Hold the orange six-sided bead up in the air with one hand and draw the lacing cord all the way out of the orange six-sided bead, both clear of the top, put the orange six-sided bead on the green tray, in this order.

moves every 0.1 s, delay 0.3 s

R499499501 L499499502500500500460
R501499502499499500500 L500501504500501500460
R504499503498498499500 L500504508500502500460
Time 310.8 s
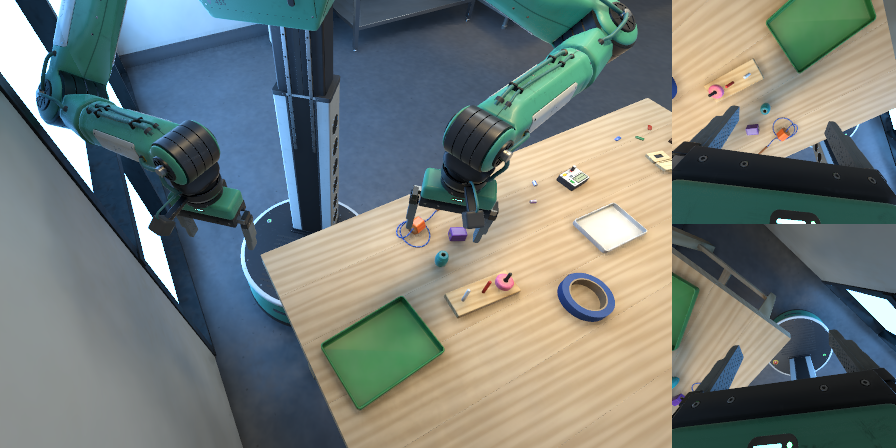C553 R448648352500600500403501525110e375612408 L550641352500600500403500525110e615585419

R508499505497496497500 L500510515499504499480
R512499507496493496500 L501517523499507499500
R516499509494491496500 L502523530500510499500
R520499510492490495500 L502526534500511499500
R522499510492489495500 L502528536500512499500
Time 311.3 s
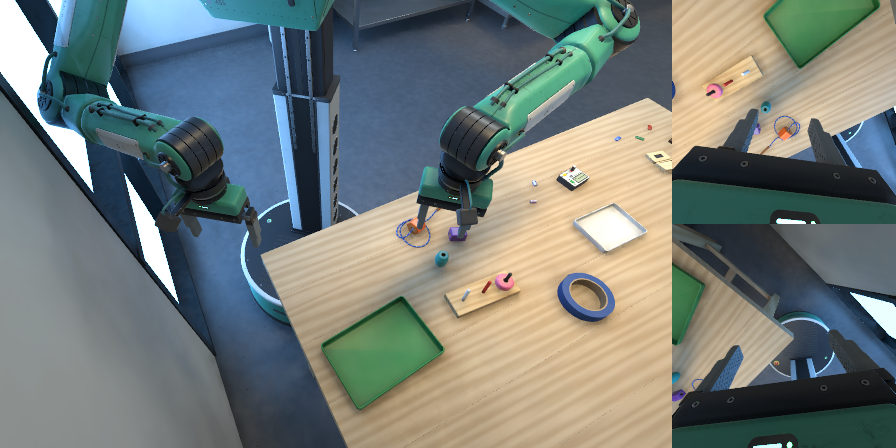C553 R452648354504600496402505518110e374613409 L550647358501600499405501531060e617583422

R521500510492489495500 L502529537500512499500
R522500510492488494500 L502530537499512500500
R522499511492488494500 L502529537499512499500
R522499511492489494500 L502529537500512499500
R522499511492489494500 L502529537500512499500
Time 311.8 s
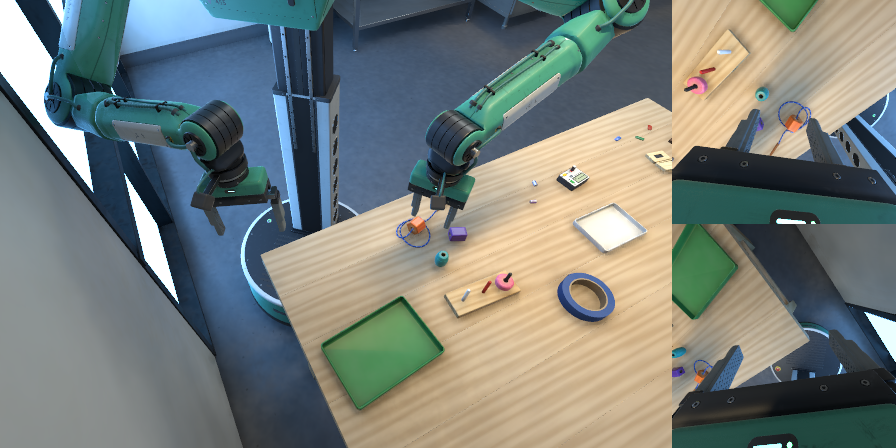C553 R464648359516597483401515495110e375615412 L552663377502600498414503552060e621577431

R520499510493489495500 L502527534500511499500
R518498509493491495500 L501524530500510499500
R513499507495493496500 L501517523499507499500
R508499505497495497500 L501511516499505500500
R504499503 L500505509
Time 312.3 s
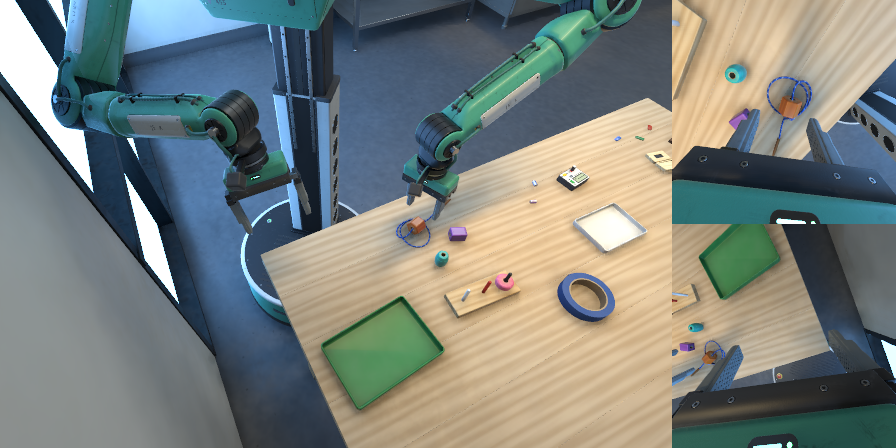C553 R476648364530592473406523473110e376618414 L553679395504600497428504569060e621579438

hold
L499499501
hold
hold
hold
R499499502
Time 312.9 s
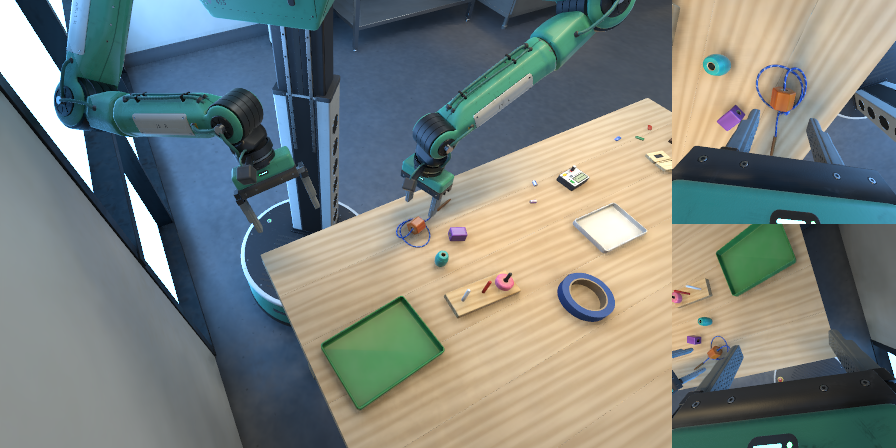C553 R478648365533590473408524468110e376618415 L553682399503600496431505572060e621579440

R498498503 L499498502
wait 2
L499500501
L499504500
L500509500
L500517499500501500500
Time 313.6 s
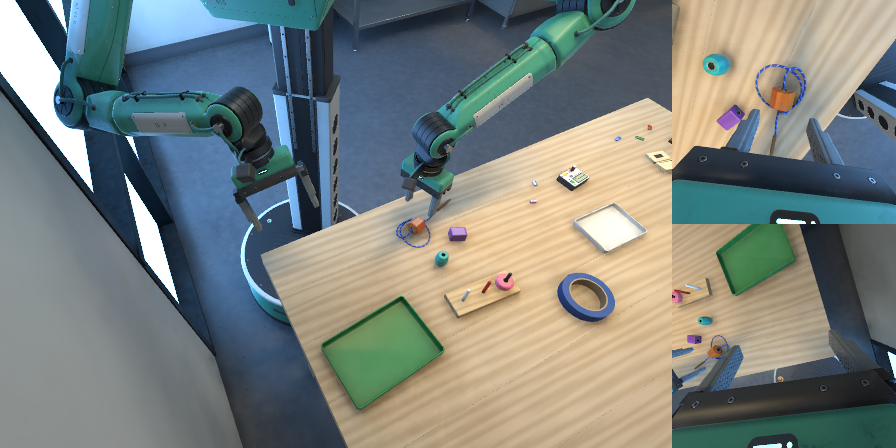C553 R478647365533590473408524468110e375619415 L553682400503600496431505572060e621579440

L500524498
L500527498
L501526498500500499500
L501522500
L500515501
